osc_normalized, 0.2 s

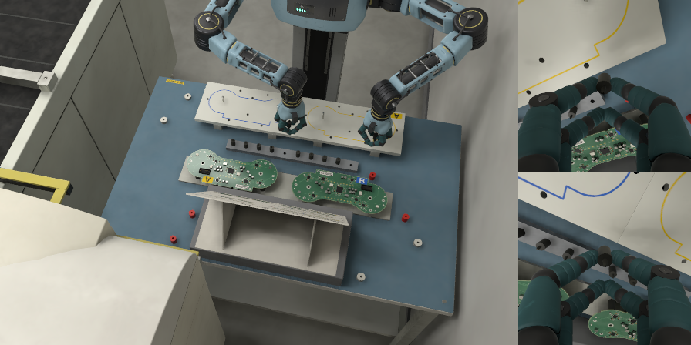R 459 -11 108, 1 0 -100, -43 90 -1, 9, tips 19 -12 130, 19 13 130, -19 5 128, -19 -5 128. L 449 257 108, 1 0 -100, 42 91 0, 9, tips 19 12 130, 19 -13 130, -19 -5 128, -19 5 128. Base. Camera 1445 155 1526, -49 -14 -86, -23 97 -3

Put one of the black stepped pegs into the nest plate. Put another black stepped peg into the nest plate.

[-0.240, -0.004, -0.005, 0.000, 0.000, 0.000, 1.00, 0.000, 0.000, 0.000, 0.000, 0.000, 0.000, 0.000, 0.000, 0.000, 0.000, 0.000, 0.000, -0.214, 0.182, -0.003, 0.000, 0.000, 0.000, 1.00, 0.000, 0.000, 0.000, 0.000, -0.011, 0.006, 0.000, -0.006, 0.006, 0.000, 0.006, 0.007, 0.000, 0.000, 0.000]
